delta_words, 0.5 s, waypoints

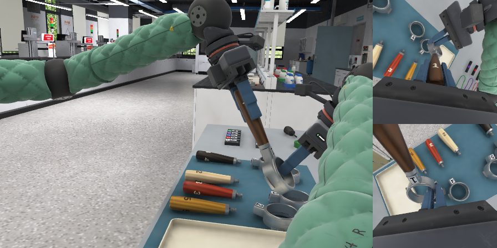R 205 222 601, -51 81 31, 50 -1 86, 7. L 129 117 613, 41 87 -27, 14 -35 -93, 29. Camera 1218, 1 22 97, 100 -3 0

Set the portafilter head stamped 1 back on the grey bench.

R up 1 away 1 tipaway 0 close 6 L right 0 tipaway 12 cw 26 tipright 8 open 15
